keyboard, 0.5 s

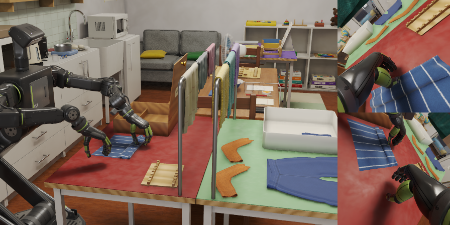R -307 693 1632, 0 100 0, 89 0 46, 50, tips 15 14 125, 21 79 126, 4 80 125, -12 80 122, -27 82 109. L -132 719 1814, 6 100 -7, -96 7 25, 21, tips 15 -29 124, 21 -65 125, 4 -66 125, -12 -66 122, -28 -68 109. Base. Camera 1527, 0 30 95, 100 1 0

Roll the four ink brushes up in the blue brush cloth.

L> a12 w5
